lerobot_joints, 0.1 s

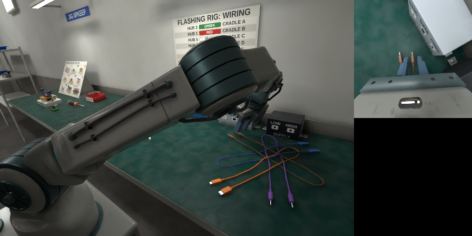R joints 58 63 64 78 -33 61 -65, 657 -171 38, 19 38 -91, 90 -43 1, 24. Torso joints 460. Base. Camera 22 -413 382, 68 61 -40, 64 -77 -9
{"j1.pos": 57.9, "j2.pos": 62.7, "j3.pos": 64.0, "j4.pos": 77.7, "j5.pos": -33.1, "j6.pos": 60.8, "j7.pos": -65.3, "grip.pos": 22, "t1.pos": 459.9, "forward.pos": 0.0, "left.pos": 0.0, "turn_left.pos": 0.0}

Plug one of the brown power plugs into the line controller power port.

{"j1.pos": 56.6, "j2.pos": 61.8, "j3.pos": 62.6, "j4.pos": 77.9, "j5.pos": -34.2, "j6.pos": 60.9, "j7.pos": -64.1, "grip.pos": 22, "t1.pos": 459.9, "forward.pos": 0.0, "left.pos": 0.0, "turn_left.pos": 0.0}
